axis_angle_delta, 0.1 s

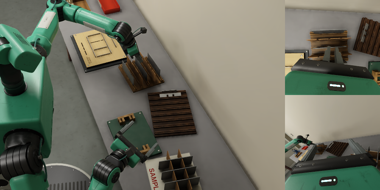R 491 -153 291, 68 72 -10, 66 -67 -33, 110. L 554 437 127, 42 4 -91, 9 -100 0, 15. Base. Camera 380 -934 1399, 9 66 -75, 99 -13 1

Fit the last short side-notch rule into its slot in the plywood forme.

right position: 0.0 0.0 0.0; rotation: 0.68 -0.66 0.32 0.1
left position: 4.0 -4.5 0.1; rotation: 0.19 -0.24 -0.95 1.5
base: 0.0 0.0 0.0
